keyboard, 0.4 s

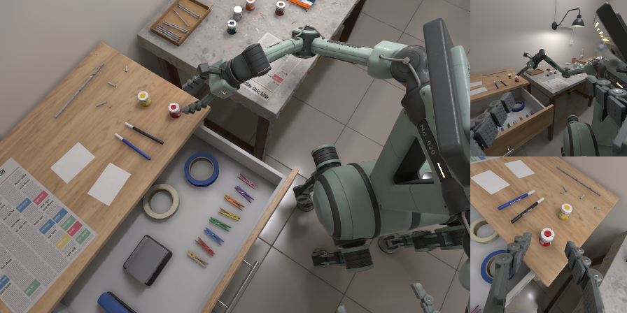R -131 824 499, -75 67 -1, -2 0 100, 62. L 240 619 -10, -27 7 96, 93 -25 28, 116. Camera 1065, 0 93 36, 100 0 0

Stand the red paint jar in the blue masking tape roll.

R> a11 f11 e1
